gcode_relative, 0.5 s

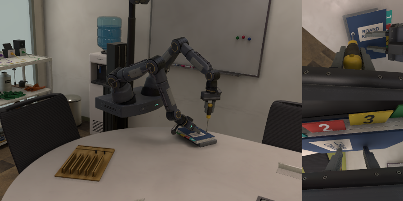R 528 29 63, 25 77 -58, -95 30 0, 46. L 581 74 196, 0 1 -100, -57 -82 -1, 31. Base. Camera 1500 -1588 836, -61 73 -30, 76 65 5

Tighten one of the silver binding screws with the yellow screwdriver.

T2 G91 G1 X2.6 Y-0.4 Z-0.6 A-0.2 B0.3 C-64.3 S0.1
